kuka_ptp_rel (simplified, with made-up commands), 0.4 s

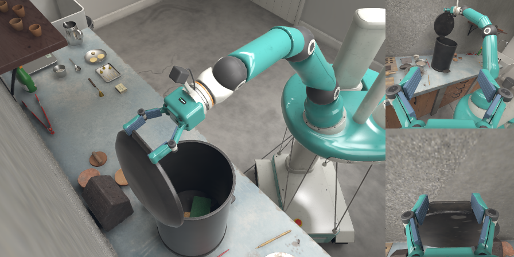R joints 39 16 53 -36 19 -159, 499 -750 614, 63 -75 -17, -77 -64 0, 74. L joints 9 -7 115 67 85 84, 357 102 547, 10 -99 -7, -96 -12 24, 96. Torso joints 593. Camera 837 -645 1094, -61 -1 -79, 0 100 -1

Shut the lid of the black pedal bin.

R: PTP_REL {A1 -0.31, A2 -4.87, A3 8.06, A4 -5.19, A5 -1.69, A6 5.64}
R: GRIP(68.0)
L: PTP_REL {A1 -0.10, A2 -0.05, A3 0.04, A4 0.01, A5 -0.09, A6 0.04}
